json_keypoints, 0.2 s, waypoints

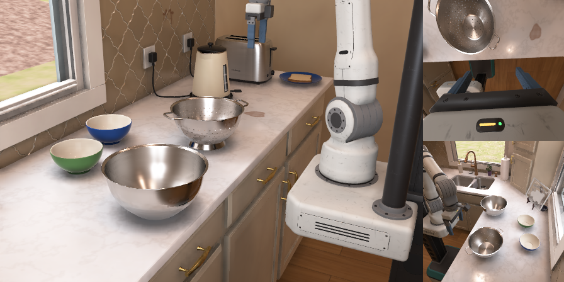R 422 -250 332, 0 2 -100, 4 -100 -2, 101. Camera -133 1269 654, 39 -84 -38, -90 -43 1
{"arm": {"points": [422.3, -252.5, 451.6, 419.9, -190.0, 332.7, 424.4, -310.6, 330.5]}}

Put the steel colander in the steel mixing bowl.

{"arm": {"points": [468.0, -262.9, 423.9, 461.0, -212.4, 308.0, 472.3, -291.9, 300.7]}}
